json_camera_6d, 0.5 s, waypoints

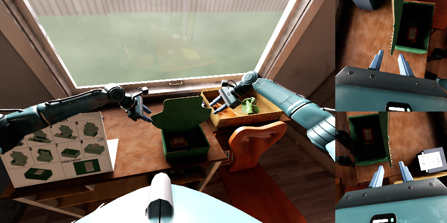R 249 -17 639, -55 57 61, -16 -79 59, 43. L -93 23 595, 50 44 75, 17 80 -58, 42. Base. Camera 613, 0 -74 -67
{"right": {"position": [0.249, -0.017, 0.639], "rotation": [-0.820, -0.225, -0.527, -0.163, -0.790, 0.591], "gripper": 0.043}, "left": {"position": [-0.093, 0.023, 0.595], "rotation": [0.852, -0.414, -0.322, 0.166, 0.795, -0.583], "gripper": 0.042}, "base": [0.000, 0.000, 0.000]}

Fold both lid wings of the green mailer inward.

{"right": {"position": [0.234, 0.008, 0.649], "rotation": [-0.830, -0.264, -0.492, -0.165, -0.726, 0.667], "gripper": 0.015}, "left": {"position": [-0.076, 0.044, 0.609], "rotation": [0.842, -0.455, -0.290, 0.168, 0.732, -0.660], "gripper": 0.015}, "base": [0.000, 0.000, 0.000]}
